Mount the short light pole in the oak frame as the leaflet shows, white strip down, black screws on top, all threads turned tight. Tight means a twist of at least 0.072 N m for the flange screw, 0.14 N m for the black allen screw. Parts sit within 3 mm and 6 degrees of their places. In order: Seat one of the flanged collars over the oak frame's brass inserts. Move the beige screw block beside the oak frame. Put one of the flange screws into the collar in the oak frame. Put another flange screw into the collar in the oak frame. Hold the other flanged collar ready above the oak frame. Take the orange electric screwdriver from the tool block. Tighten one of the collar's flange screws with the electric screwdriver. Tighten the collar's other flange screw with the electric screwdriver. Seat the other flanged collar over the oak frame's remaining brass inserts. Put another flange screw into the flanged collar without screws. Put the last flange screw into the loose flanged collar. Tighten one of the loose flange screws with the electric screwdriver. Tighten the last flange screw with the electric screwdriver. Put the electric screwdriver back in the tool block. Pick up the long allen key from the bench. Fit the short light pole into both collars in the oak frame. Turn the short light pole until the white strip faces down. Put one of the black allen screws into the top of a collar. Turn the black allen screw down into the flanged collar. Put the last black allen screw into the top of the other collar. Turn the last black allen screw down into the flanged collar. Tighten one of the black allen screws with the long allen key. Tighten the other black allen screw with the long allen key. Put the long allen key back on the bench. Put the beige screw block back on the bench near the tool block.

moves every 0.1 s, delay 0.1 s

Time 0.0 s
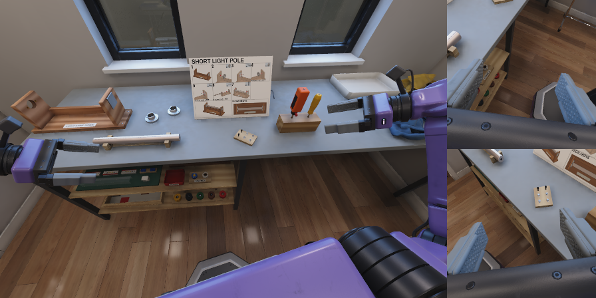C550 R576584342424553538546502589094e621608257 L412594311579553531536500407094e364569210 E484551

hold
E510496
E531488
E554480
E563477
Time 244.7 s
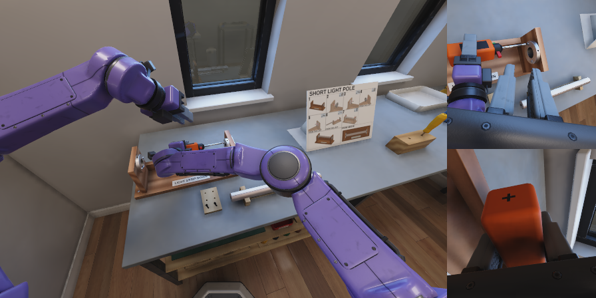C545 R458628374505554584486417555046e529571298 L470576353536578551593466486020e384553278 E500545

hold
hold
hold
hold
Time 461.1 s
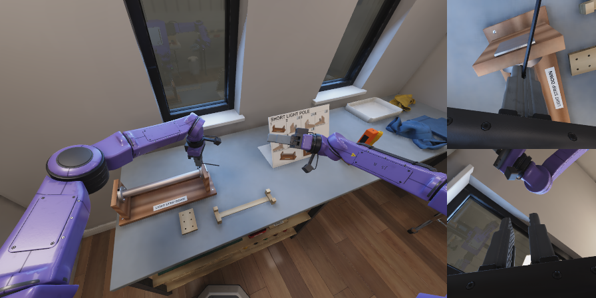C545 R538599358404505528476434429022e622576267 L470648367499600499483499401004e419576304 E500545

L500500500501502500500
L500500500500503500500
L500500500500505500500
L500499500500505500500
L500500500500505500500
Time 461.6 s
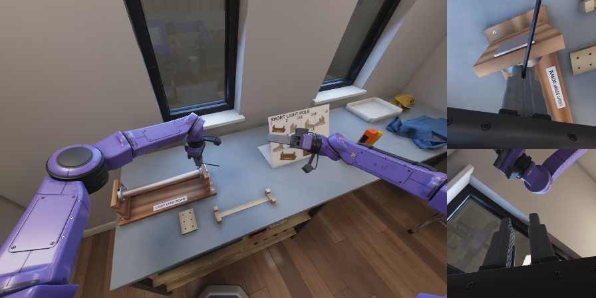C545 R538599358404505528476434429022e622576267 L470648367499600499479499402004e419575304 E500545

L500500500500505500500
L500500500500506500500
L500500500500506500500
L500500500500506500500
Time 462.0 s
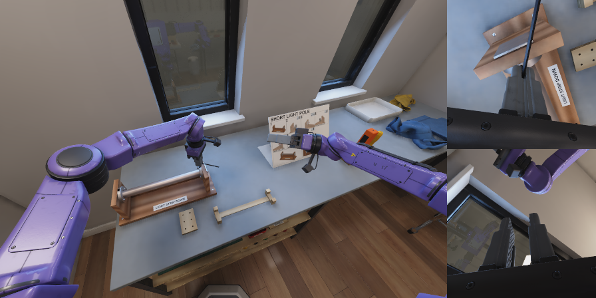C545 R538599358404505528476434429022e622576267 L471648368499600500473499404004e419575304 E500545

L500500500500506500500
hold
L500500500500503500500
L500500500500500500500
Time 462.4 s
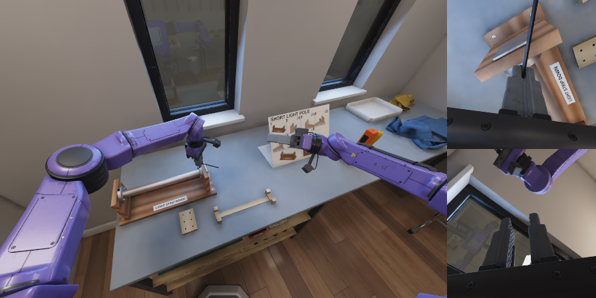C545 R538599358404505528476434429022e622576267 L470648367500600499467499406004e419575304 E500545

hold
hold
hold
hold
L500500500500498501500
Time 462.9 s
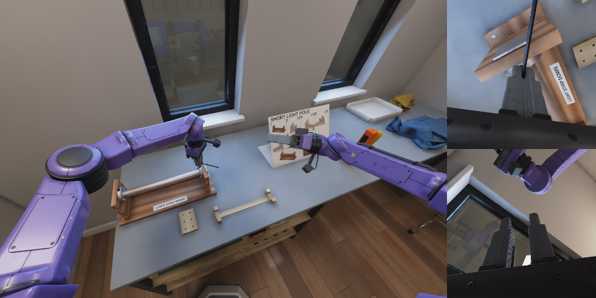C545 R538599358404505528476434429022e622576267 L470648367500600499467499405004e419575304 E500545

L500500500500495501500
L500499500500494500500
L500498500501494500500
L500496500
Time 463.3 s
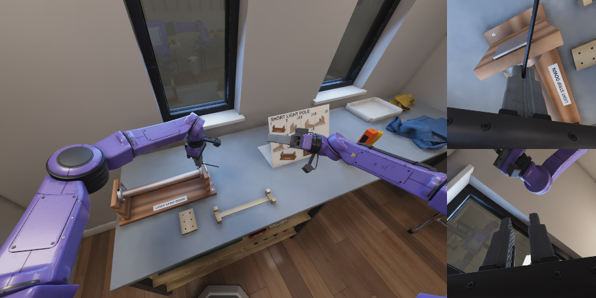C545 R538599358404505528476434429022e622576267 L470648367500600499473499404004e419575304 E500545

L500495500
L500495500
L500496499
L500497500
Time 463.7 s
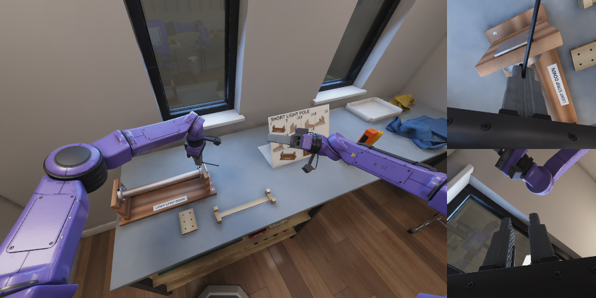C545 R538599358404505528476434429022e622576267 L470646367499600500475500403004e418574304 E500545

hold
L500499500
hold
hold
L498495500499497500500
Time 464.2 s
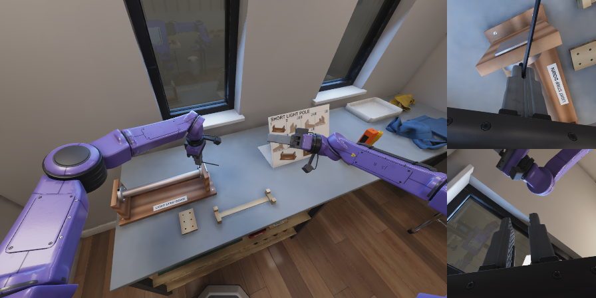C545 R538599358404505528476434429022e622576267 L470646367499600500475500403004e418574304 E500545

L495490498500492500500
L486486495500482500500
L477487491500471500500
L467492488500459500500
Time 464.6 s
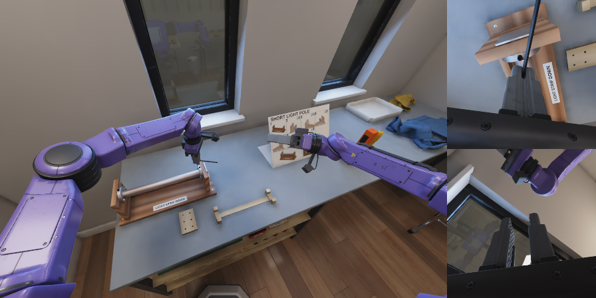C545 R538599358404505528476434429022e622576267 L467642366499600500490500400004e416572303 E500545

L462497486501452500500
L459500484501448500500
L459500484500447500500
L460500485500447501500
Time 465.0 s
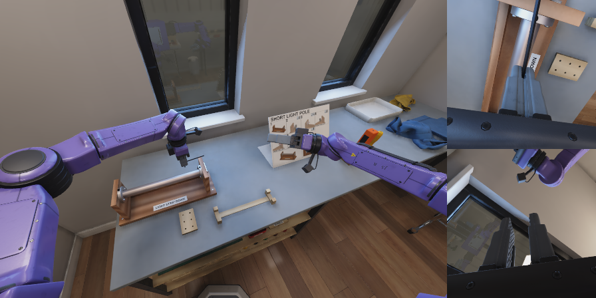C545 R538599358404505528476434429022e622576267 L453641361500600501550501413004e403571298 E500545

L460500485500447501500
L460500485500447501500
L459500484501447500500
L459500484501447501500e472508475
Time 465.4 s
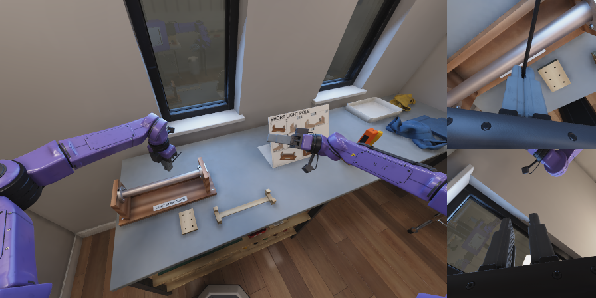C545 R538599358404505528476434429022e622576267 L438641356499600501594501465004e390572290 E500545

L459500484501447501500
L459500485500447501500
L460501485500447500500
L460500484500447500500
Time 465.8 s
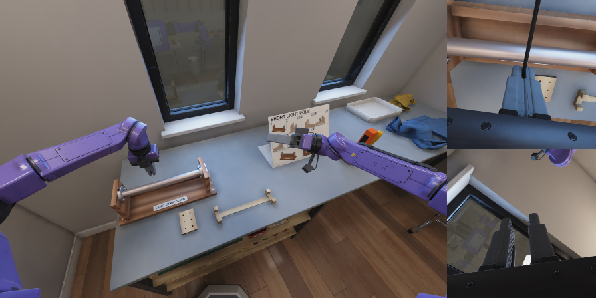C545 R538599358404505528476434429022e622576267 L422641350498600501594502533004e380574281 E500545

L460500484501447501500
L460500484501447501500
L460500485500447501500
L459500485500448500500
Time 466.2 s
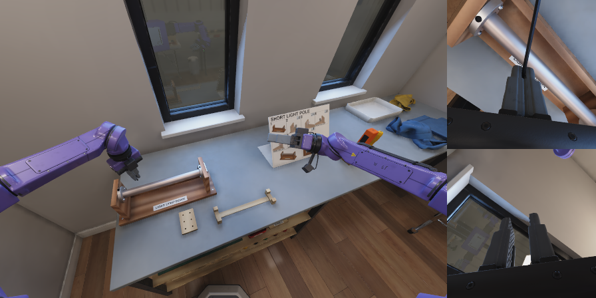C545 R538599358404505528476434429022e622576267 L407641344497600500551501586004e373576271 E500545

L461501485500449500500
L467504487501456501500
L474507490500465501500
L484509494500479501500
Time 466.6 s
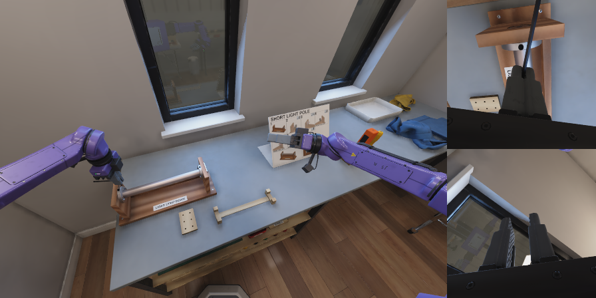C545 R538599358404505528476434429022e622576267 L393642339497600499491501600004e368577262 E500545

L492508497500489500500
L498506499
hold
hold
